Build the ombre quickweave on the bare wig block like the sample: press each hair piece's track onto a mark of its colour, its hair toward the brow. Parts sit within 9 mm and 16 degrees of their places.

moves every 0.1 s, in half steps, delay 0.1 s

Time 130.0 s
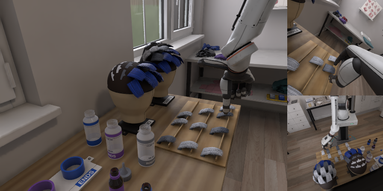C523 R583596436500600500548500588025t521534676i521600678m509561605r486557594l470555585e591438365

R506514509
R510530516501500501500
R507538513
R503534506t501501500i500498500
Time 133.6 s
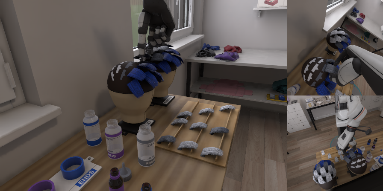C523 R500537434475594478541531586018t521539676i522593677m509564589r485560580l469560572e580435351

hold
hold
hold
R493502504507500493500
R486506506511502486500
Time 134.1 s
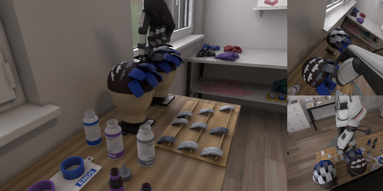C523 R500537435475594478542531586018t521539676i522593677m509564589r485560580l469560572e580435351

R487508501509502489500
R496506499
R501504499t502512497r500501499
R501504499
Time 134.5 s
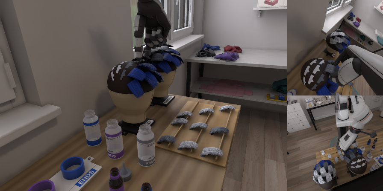C523 R498539435481597483544524587018t521539676i522593677m509564589r485560580l469560572e576437351

R500506497
R500506497
hold
hold
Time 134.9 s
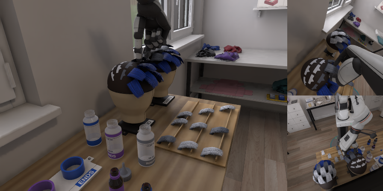C523 R498540435480597483544524587018t522539676i522593677m509564589r486561579l469560572e576437352

hold
R501500499t501506499i501494499
Rt501500500i500499500
R503498500t500499500i500501500
R504494501
R510472504
R523450506503502497500
R550454499507506493500t500500499m500500501r500500501l500500501
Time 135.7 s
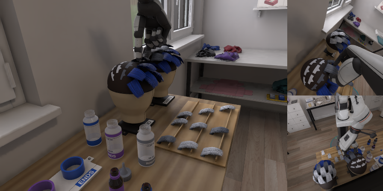C523 R498539436481597483544524587020t522537676i522595678m509564589r486561579l469560572e576437351

R572480485510510487500t500496500i500503500m500499507r500499502l500499502
R584514473511510486500i499504501m500497510r500497509l501497507
R579542466511508486500m500498511r500498506l501497509
R576562463511506486500i500502500l501499505
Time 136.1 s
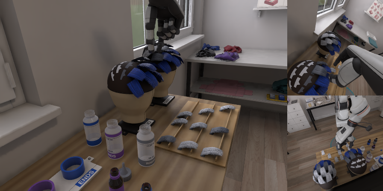C523 R512534434487599491550515585023t522535676i522597678m509562596r486559583l469558575e583432345

R572568462511504489500t499499501r500498505l501500502
R571572461510502490500m499500503l501500502
R569574459509502489500
R567574462507500490500r500500503l500500502
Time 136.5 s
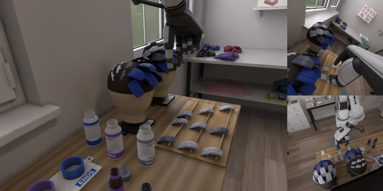C523 R528548427494600500553503584026t521533677i522600678m509561603r486556591l469557581e587429341

R565576463506498494500m500501501r500501502l500499502
R564576462504498496500r500501502
R562576463503498497500l501499501
R561576465500496497500
